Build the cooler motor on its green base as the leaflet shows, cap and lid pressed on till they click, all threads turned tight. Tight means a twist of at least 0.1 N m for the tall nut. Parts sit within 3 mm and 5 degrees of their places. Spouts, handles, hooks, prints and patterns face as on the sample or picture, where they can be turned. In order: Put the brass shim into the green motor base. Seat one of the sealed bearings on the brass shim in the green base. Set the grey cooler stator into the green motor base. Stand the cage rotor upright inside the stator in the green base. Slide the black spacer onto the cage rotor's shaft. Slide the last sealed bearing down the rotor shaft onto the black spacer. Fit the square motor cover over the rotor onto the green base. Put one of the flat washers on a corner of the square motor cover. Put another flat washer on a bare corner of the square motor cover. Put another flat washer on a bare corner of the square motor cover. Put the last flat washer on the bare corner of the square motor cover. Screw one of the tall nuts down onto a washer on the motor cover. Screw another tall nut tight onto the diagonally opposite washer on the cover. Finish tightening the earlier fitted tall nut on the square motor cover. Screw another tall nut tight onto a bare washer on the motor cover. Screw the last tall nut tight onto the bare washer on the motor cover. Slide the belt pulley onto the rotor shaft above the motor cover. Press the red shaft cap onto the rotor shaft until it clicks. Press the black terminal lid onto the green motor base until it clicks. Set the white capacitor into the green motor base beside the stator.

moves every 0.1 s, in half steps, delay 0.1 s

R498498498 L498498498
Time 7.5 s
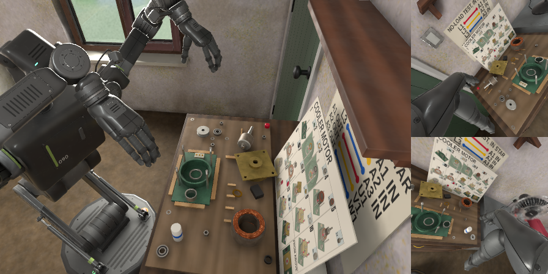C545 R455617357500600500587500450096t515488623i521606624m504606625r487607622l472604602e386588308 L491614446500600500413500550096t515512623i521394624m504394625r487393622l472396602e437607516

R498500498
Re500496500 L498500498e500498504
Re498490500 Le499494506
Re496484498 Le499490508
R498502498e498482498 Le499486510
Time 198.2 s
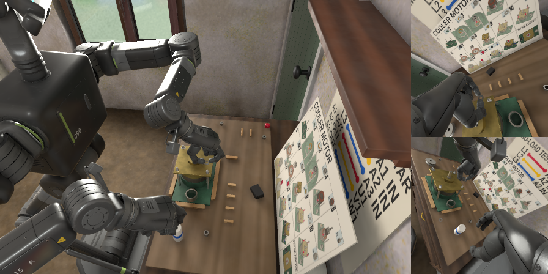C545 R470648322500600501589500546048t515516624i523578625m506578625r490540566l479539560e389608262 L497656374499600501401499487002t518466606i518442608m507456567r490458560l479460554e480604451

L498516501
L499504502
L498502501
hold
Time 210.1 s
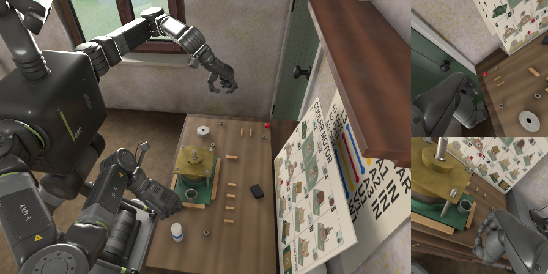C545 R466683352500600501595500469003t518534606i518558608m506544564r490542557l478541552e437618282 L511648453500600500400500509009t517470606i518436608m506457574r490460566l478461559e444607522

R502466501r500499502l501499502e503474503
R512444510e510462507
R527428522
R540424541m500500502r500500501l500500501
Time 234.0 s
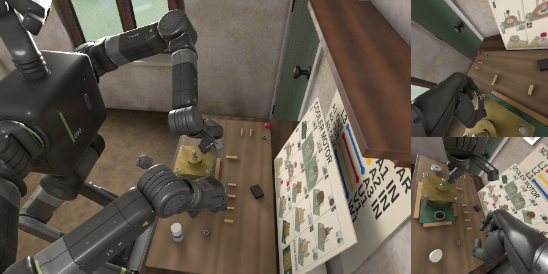C545 R496648334500600500574500567009t518530606i518564608m506543574r490540566l479539560e419608270 L499663397491599508435500424003t518467607i518443608m506456567r490460559l479460554e476586446

L499500502500618500500
L499500502500620500500m500500497r500499498l500499498e487484594
L498500499500618500500
L498500499499618502500
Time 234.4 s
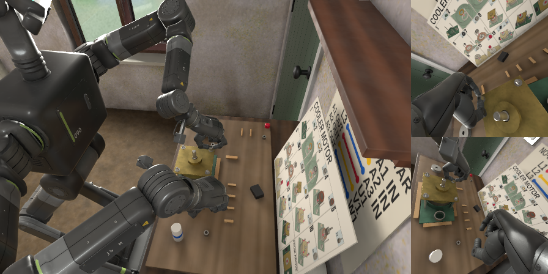C545 R496649334499600500574501567009t518530606i518564608m506543574r490540566l479539560e419608270 L500663397501599513400500506002t518467606i518443608m506456564r490459557l478459552e474582463

L498500501499614502500i502509495m500499499r500499499l500499499e478510598
L496500501498604501500
L496500501500594500500e478488548
L494500500499582502500
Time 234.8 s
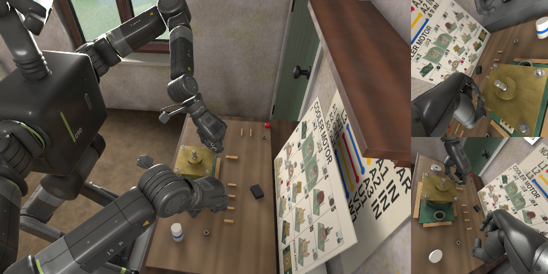C545 R496649334499600500574501567009t518530606i518564608m506543574r490540566l479539560e419608269 L501663396509599509431500573003t517466606i519442608m506455562r490458556l478458551e471583481

L495500503499570502500
L496500501498560501500
L496500501498558501500t501494498r499499500e507558531
L496500501499562502500e517600534
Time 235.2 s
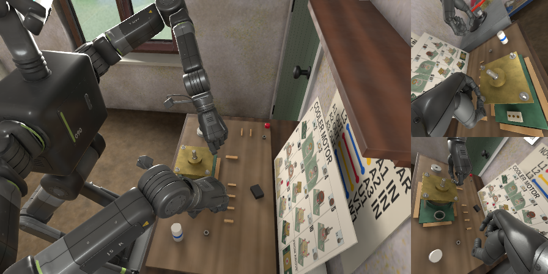C545 R496649334500600500574500567009t518530606i518564608m506543574r490540566l479539560e418608269 L501663396512599504473499596003t517466606i519442608m506455562r490458556l478458551e468582485

L495500503499570502500e519622527
L495500503499576502500e519614506
L495500503499586502500e522608481
L495500503501602502500
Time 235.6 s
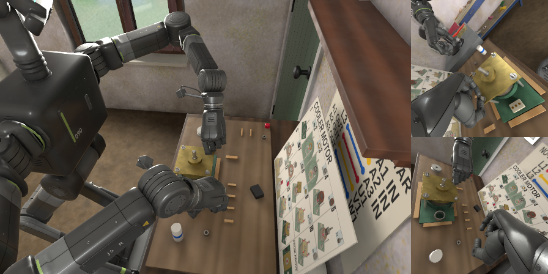C545 R496649334499600500574501567009t518530606i518564608m506543574r490540566l479539560e418609269 L501663395513599498520499598003t517466607i519442608m506455562r490457556l478458550e471603490

L494500505499614502500
L494500505499620502500
L494500505499610502500e526510405
L494500505501594502500
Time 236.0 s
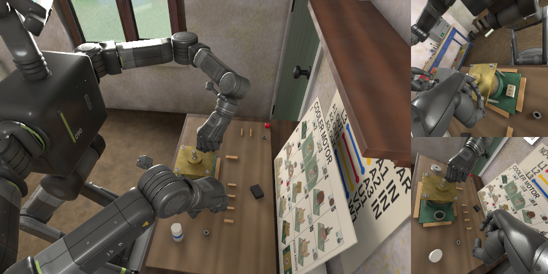C545 R496648334500600500574500567009t518530606i518564608m506543574r490540566l479539560e418608269 L500663395507599490583500556003t517466607i519442608m506455562r490457556l478458550e477615478

L496500505500566500500
L496500505500532500500
hold
hold
